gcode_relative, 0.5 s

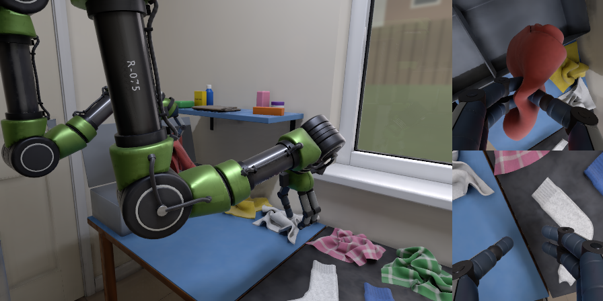R 486 -299 152, 17 0 -99, -34 -94 -6, 35, tips 0 -27 145, 12 26 146, -12 25 146. L 492 186 281, 29 -1 -96, 82 -51 26, 0, tips 0 7 141, 12 -11 144, -12 -10 144. Base. Camera -126 -588 467, 74 64 -22, 65 -76 1

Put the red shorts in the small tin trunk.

T1 G91 G1 X0.0 Y0.4 Z0.1 A0.0 B0.0 C0.0 S34.6
T2 G91 G1 X36.5 Y56.7 Z-17.8 A-6.9 B-4.2 C16.5 S0.0
